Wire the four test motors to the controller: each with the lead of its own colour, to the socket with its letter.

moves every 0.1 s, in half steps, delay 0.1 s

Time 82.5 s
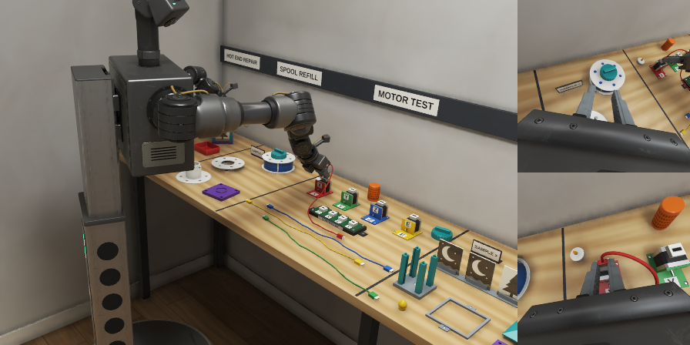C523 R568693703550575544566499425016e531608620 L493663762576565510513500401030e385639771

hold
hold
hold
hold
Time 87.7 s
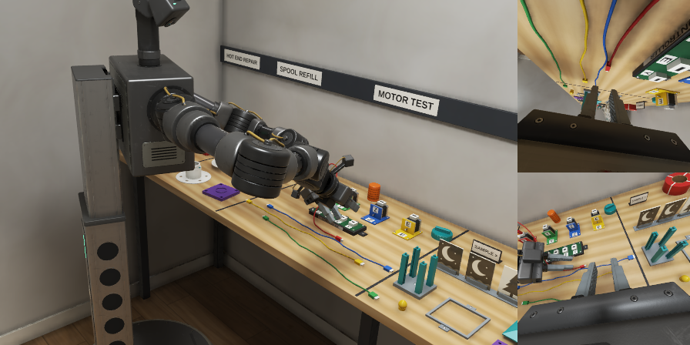C523 R570663576561564547561500421026e505600486 L568694612551567446574498568021e488644694

L506514498496496499500
L502508499
hold
L500502500
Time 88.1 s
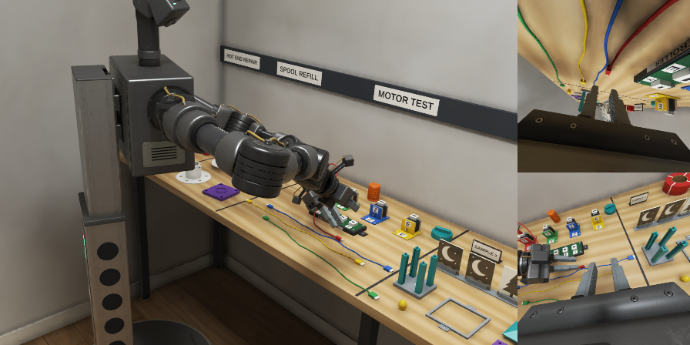C523 R570663576561564547561500421026e505600486 L569696611552566446572500569021e487646692

hold
hold
hold
L502516499
L506534498
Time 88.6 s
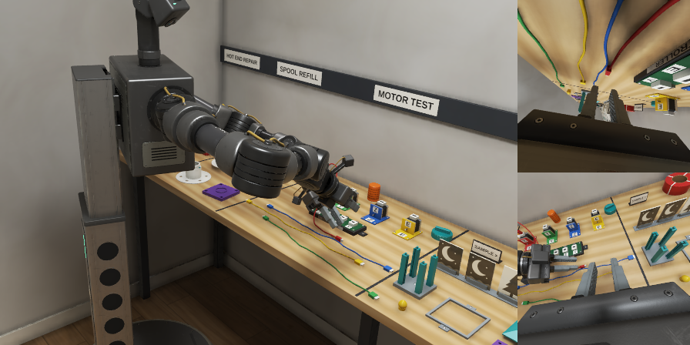C523 R570663576561564547561500421026e505600486 L569697611553566446572500569021e487646691

L506544498
L504540499
L501532502
L501520502
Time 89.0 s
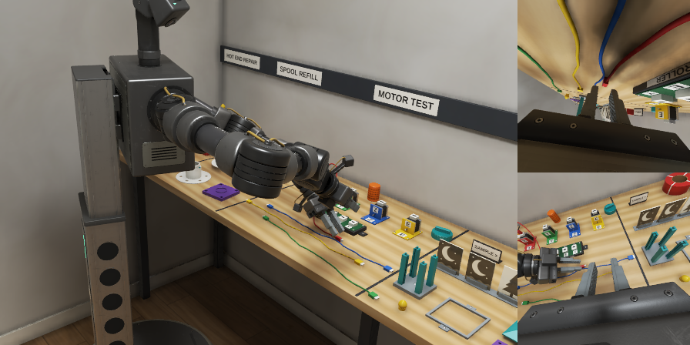C523 R570663576561564547561500421026e505600486 L570704610552566446572500569021e486648688

L498508501
hold
hold
L500500500500500500479
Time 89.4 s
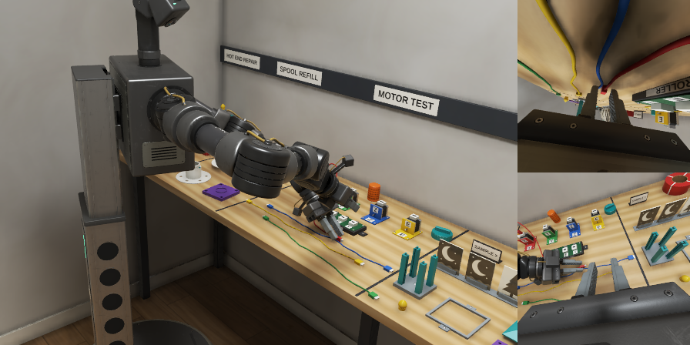C523 R570663576561564547561500421026e505600486 L570707611553566446572500569021e485649687

hold
hold
hold
L500498500
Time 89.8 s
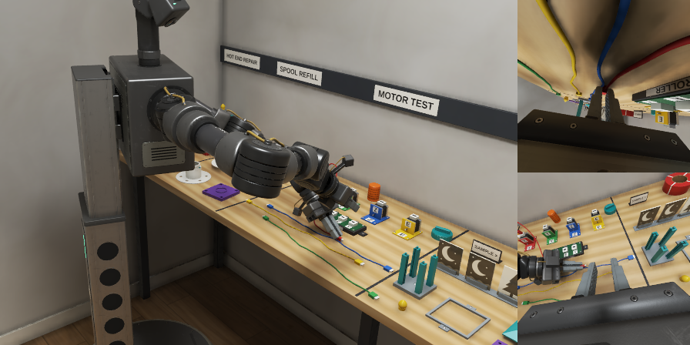C523 R570663576561564547561500421026e505600486 L570707611553566446572500569008e485649687

L500482500
L500466500
L500458500e510480518
L501460502
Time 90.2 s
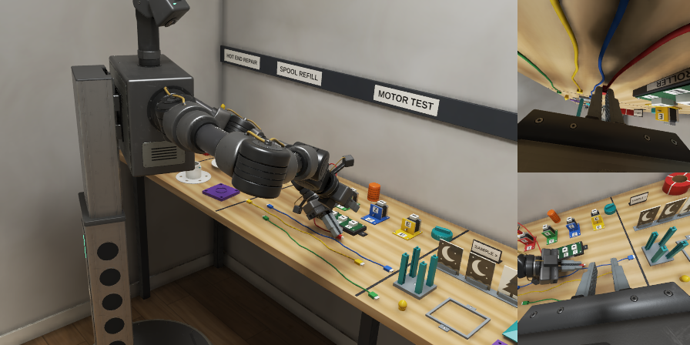C523 R570663576561564547561500421026e505600486 L570704610553566446572500569008e486648688

L499474503
L501488502
L500498500
hold
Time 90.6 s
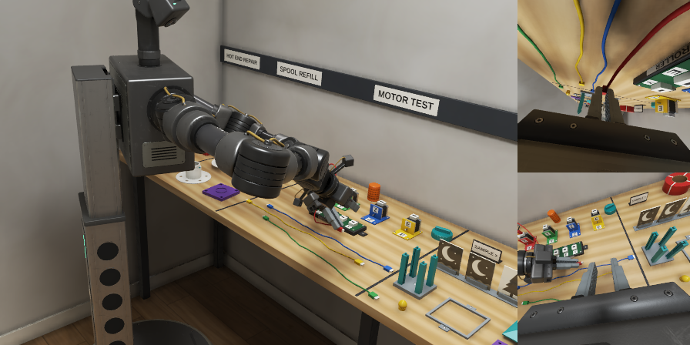C523 R570663576561564547561500421026e505600486 L570698611552566446572500569008e487645690

hold
L496490508504508494500
L494480515513518487500
L493474523519528481500
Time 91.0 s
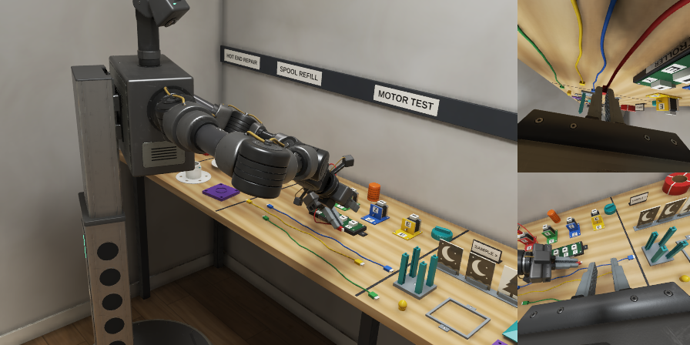C523 R570663576561564547561500421026e505600486 L570697611552566446574496567008e487645691

L490474527523534475500
L489478529527538472500
L491484528526540470500
L492488528526542470500
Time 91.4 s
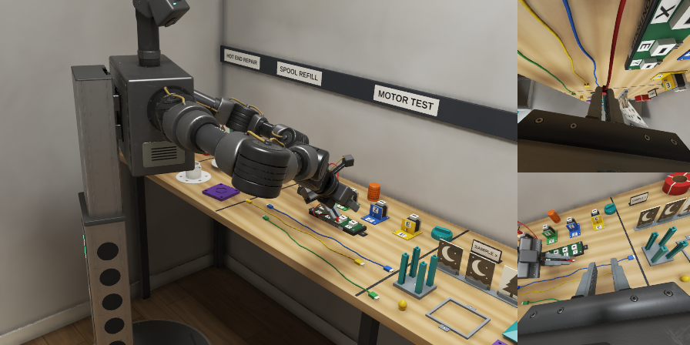C523 R570663576561564547561500421026e505600486 L567692617551566444585472544008e489640699

L491490528527542472500
L491490528528540472500
L491492530528540472500
L491492530528540470500
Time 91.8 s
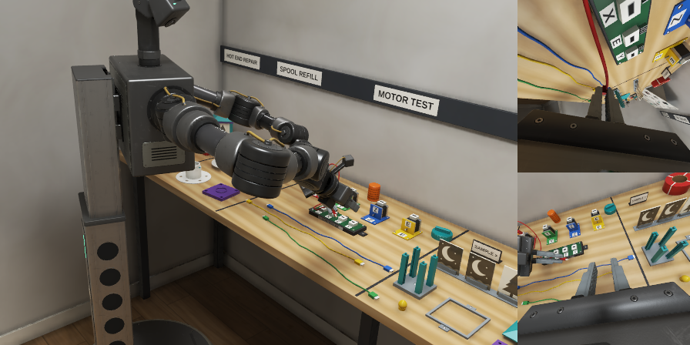C523 R570663576561564547561500421026e505600486 L566690622548567443585449511008e490634706

L494492532526540470500e506460530
L493494530527540472500
L494494532528540472500
L493494530527540472500
